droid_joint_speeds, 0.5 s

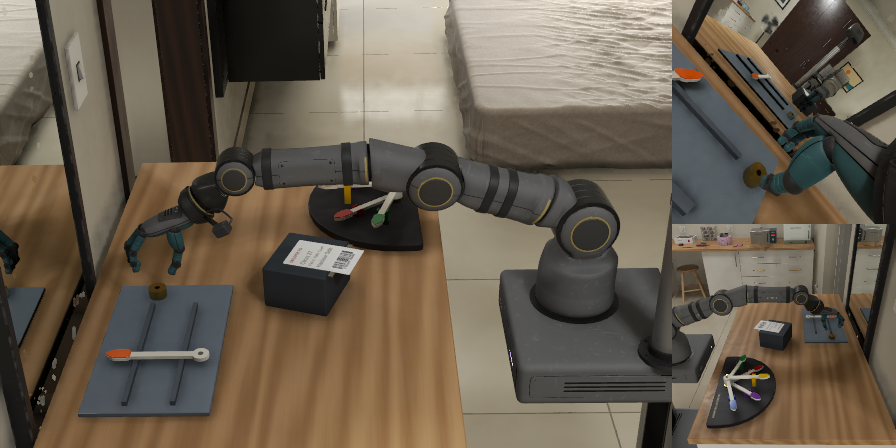R joints -6 62 -8 30 10 38 -5, 760 59 907, 22 2 -98, 97 8 22, 44, tips 13 11 105, 20 68 105, 5 67 105. Torso joints 431. Base. Camera 398 1547 1852, 4 -86 -50, -100 -2 -3

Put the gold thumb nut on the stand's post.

[0.01, -0.01, 0.04, 0.26, 0.01, -0.25, -0.06, 0.45, 0.000, 0.000, 0.000, 0.000, 0.000, 0.000, 0.000, 0.000, 0.000, 0.000, 0.000, 0.000, 0.000]
